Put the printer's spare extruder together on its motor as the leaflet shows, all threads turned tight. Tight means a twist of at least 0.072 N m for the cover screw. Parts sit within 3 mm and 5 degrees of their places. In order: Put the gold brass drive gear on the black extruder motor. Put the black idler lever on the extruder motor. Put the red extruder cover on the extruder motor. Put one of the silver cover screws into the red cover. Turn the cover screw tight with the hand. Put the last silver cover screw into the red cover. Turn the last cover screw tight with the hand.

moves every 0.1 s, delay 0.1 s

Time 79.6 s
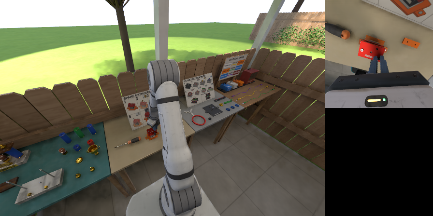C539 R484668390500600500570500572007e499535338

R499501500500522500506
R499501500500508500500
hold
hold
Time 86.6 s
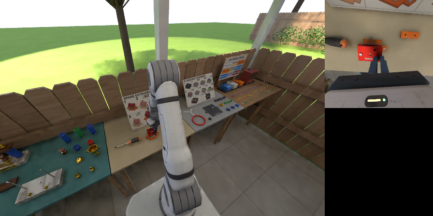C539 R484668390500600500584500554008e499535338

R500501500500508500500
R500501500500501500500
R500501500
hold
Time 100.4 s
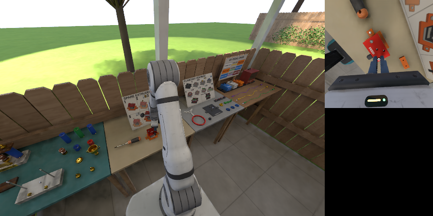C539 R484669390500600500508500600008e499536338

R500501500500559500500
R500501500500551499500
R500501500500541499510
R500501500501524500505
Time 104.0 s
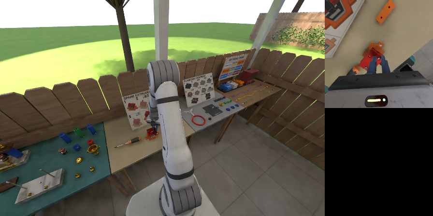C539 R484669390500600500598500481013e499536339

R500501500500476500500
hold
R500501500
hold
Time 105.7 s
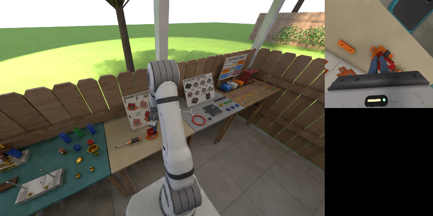C539 R484669390500600500459500409007e499536339

R500501500501560499500
R500501500500560499500
R500501500500560500500
R500501500500561500500
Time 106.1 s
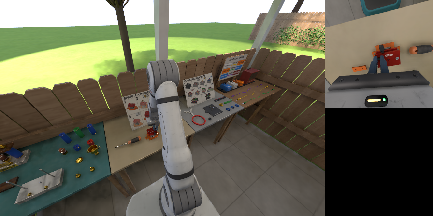C539 R484669390500600500403500475007e499536338

R500501500500561500500
R500501500500560500500
R500501500500560499500
R500501500500561499500
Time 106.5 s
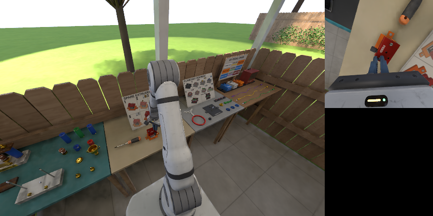C539 R484669390500600500420500560007e499536339

R500501500500561499500
R500501500501560500500
R500501500501560500500
R500501500500560500500
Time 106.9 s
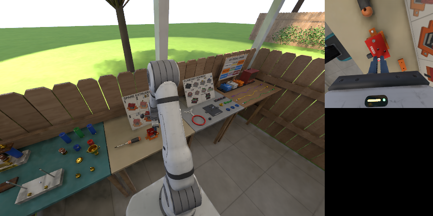C539 R484669390500600500497500600007e499536339

R500501500500560499500
R500501500500559499500
R500501500500552499500
R500501500500541500510
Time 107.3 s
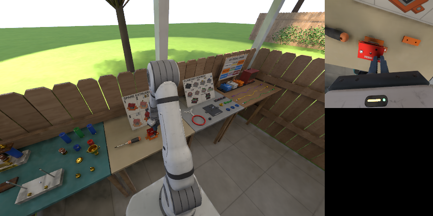C539 R484669390500600500575500567007e499536339

R500501500500523500506
R500501500500508500500
hold
hold
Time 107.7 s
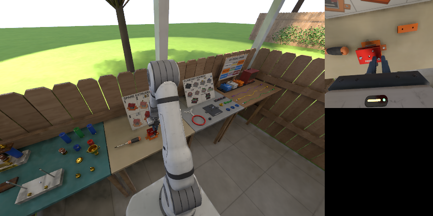C539 R484669390500600500591500542013e499536339

hold
R500501500500485500500
R500501500500469500500
R500501500500455500500
R500501499500447501500
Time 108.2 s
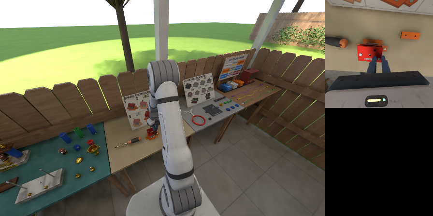C539 R484669390500600500574500568013e499536339

R500501499500444501500
R500501500500443501500
R500501500500442500500
R500501500500442500500
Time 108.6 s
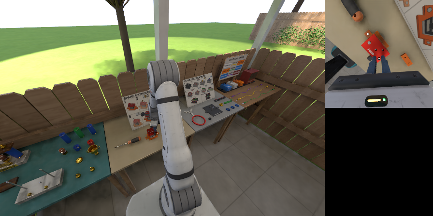C539 R484669390500600500499500600013e499536339

R500501500500443501500
R500501500500443501500
R500501500500443500500
R500501500500443500500
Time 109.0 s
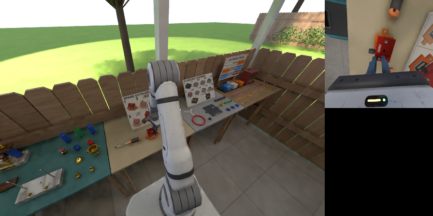C539 R484669390500600500424500565013e499536338

R500501500499443500500
R501501500499442501500
R500501500500442501500
R500501500500443500500
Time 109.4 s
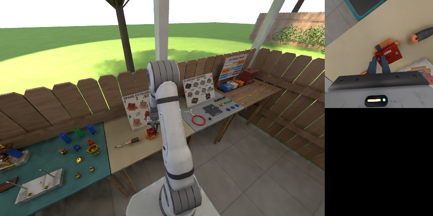C539 R485669390500600500401500486013e499536339

R500501500500443500500
R500501500500443501500
R500501500500443501500
R500501500500442500500
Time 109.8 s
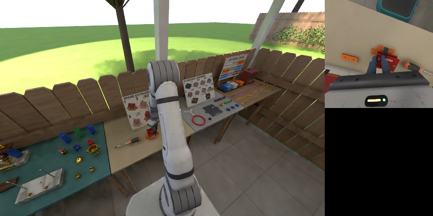C539 R484669390500600500445500417013e499536339

R500501500500442500500
R500501500500443500500
R500501500500443501500
R500501500500444501500
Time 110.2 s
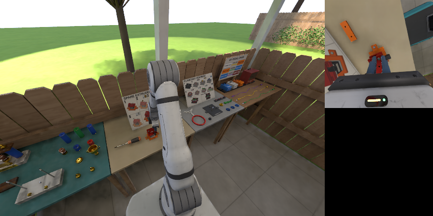C539 R484669390500600500516500401013e499536339

R500501500500451500500
R500501499500461500486
R500501499500478500500
hold
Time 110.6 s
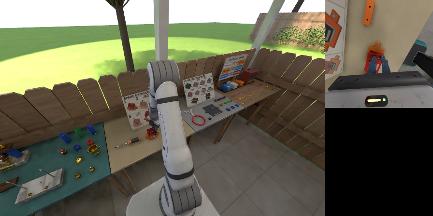C539 R484669390500600500580500440013e499536339

R500501500500499500500
hold
hold
R500501500500515500500
R500501500500532500500
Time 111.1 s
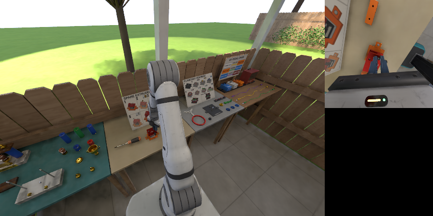C539 R484669390500600500582500442008e499536339

R500501500500545500500
R500501500500553500500
R501501500500556499500
R501501500500557499500
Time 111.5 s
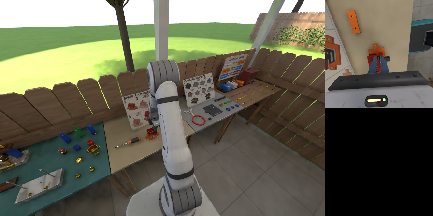C539 R484669390500600500533500406008e499536339

R501501500500557499500
R501501500500557499500
R501501499500557499500
R501501499500558499500
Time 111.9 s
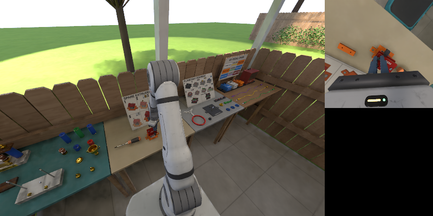C539 R484669390500600500452500413008e499536339

R500501499500558499500
R500501499500557500500
R500501499500557500500
R500501499500557500500
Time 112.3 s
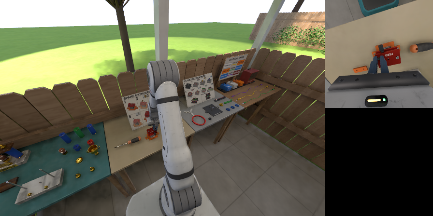C539 R484669390500600500402500479008e499536339

R500501499500557500500
R499501499500558500500
R499501499500558500500
R499501499500557500500
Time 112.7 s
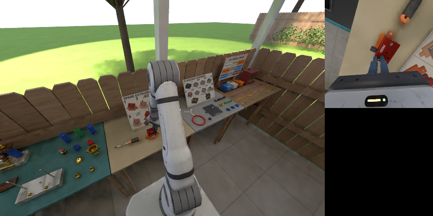C539 R484669390500600501420500560008e499536339

R499501499500557500500
R499501499500557500500
R499501499500557500500
R499501500500558500500
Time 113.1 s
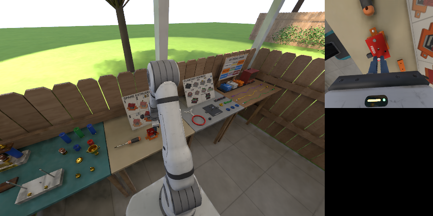C539 R485669390500600501492499600008e499536339

R499501500500558500500
R500501500500556500500
R500501500500549499500
R500501499500539499500
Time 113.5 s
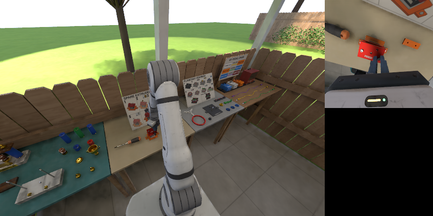C539 R484669390500600500562500579008e499536339

R500501500500522500500
R500501499500508500500
hold
hold
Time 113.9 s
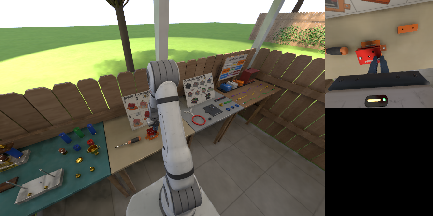C539 R484669390500600500591500542008e499536339

R500501499500500500510
R500501499500500500508
hold
hold
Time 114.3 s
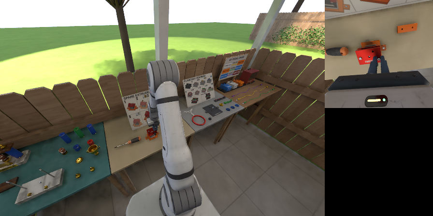C539 R484669390500600501591499542014e499536339

hold
hold
R500492500
R500481498500500500534
R502469492
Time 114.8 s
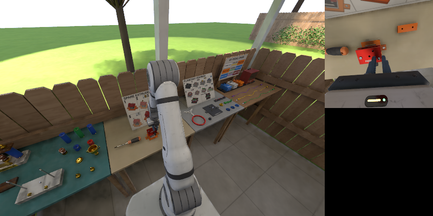C539 R484668390500600500591499542016e499535337

R504462485
R506463482
R506470482
R504481486
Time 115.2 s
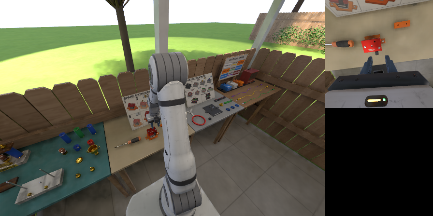C539 R486653385500600501591499542042e503526325

R502489491
R501496496
hold
R500501500
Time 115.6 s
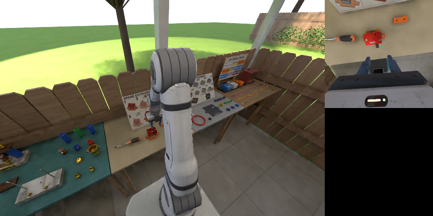C539 R487647380500600501591499542050e505523318

hold
hold
hold
hold
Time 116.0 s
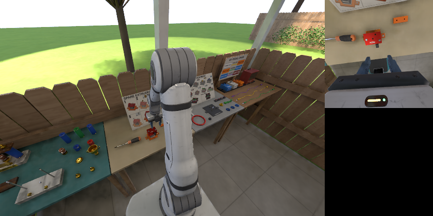C539 R487647380500600500591499542050e505523318

hold
hold
hold
hold
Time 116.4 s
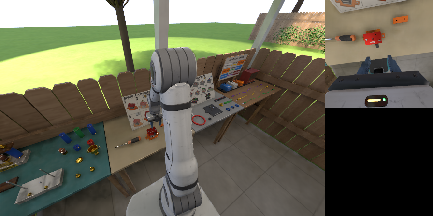C539 R487647380500600500591499542050e505523318

done
